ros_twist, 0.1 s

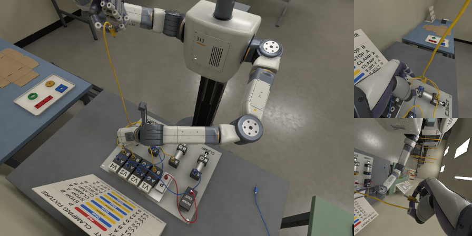R 488 -166 615, 63 52 -58, -64 77 0, 2, tips 18 34 106, 19 57 108, 7 45 62, -10 44 56, -22 42 51. L 551 -146 210, -49 -36 -79, -67 74 8, 21, tips 15 -22 124, 15 -72 125, 6 -44 74, -10 -41 66, -22 -39 59. Base. Camera 814 211 897, -51 -26 -82, -50 87 3

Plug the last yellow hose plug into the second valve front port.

right_twist: {linear: {x: 0.000, y: 0.000, z: 0.000}, angular: {x: 0.00, y: 0.00, z: 0.00}}
right_gripper: {position: 0.000}
right_thumb: {thumb_x: 0.000, thumb_y: 0.000, thumb_z: 0.000}
right_index: {index_x: 0.000, index_y: 0.000, index_z: 0.000}
right_middle: {middle_x: 0.000, middle_y: 0.000, middle_z: 0.000}
right_ring: {ring_x: 0.000, ring_y: 0.000, ring_z: 0.000}
right_little: {little_x: 0.000, little_y: 0.000, little_z: 0.000}
left_twist: {linear: {x: -0.054, y: -0.044, z: 0.016}, angular: {x: -0.02, y: 0.03, z: -0.03}}
left_gripper: {position: 0.020}
left_thumb: {thumb_x: 0.000, thumb_y: 0.000, thumb_z: 0.000}
left_index: {index_x: 0.000, index_y: 0.000, index_z: 0.000}
left_middle: {middle_x: 0.000, middle_y: 0.000, middle_z: 0.000}
left_ring: {ring_x: 0.000, ring_y: 0.000, ring_z: 0.000}
left_little: {little_x: 0.000, little_y: 0.000, little_z: 0.000}
cmd_vel: {linear: {x: 0.000, y: 0.000}, angular: {z: 0.00}}
